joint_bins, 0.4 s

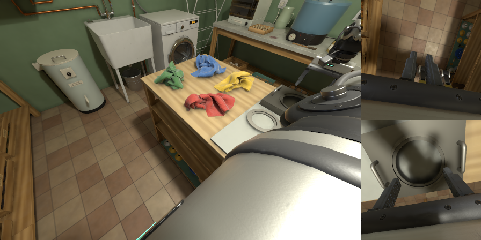R joints 46 106 -80 46 -58 76 27, 118 -772 136, 1 0 -100, 100 0 1, 84. L joints 124 61 -102 120 -80 89 58, 406 240 288, 26 0 -96, 0 -100 0, 18. Torso joints 403. Base. Head -38 50. Camera 100 -48 472, 50 -40 -76, -62 -78 0

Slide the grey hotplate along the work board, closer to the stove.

130 123 116 123 134 120 125 194 128 128 128 128 128 128 128 41 128 128 128 128 128 128
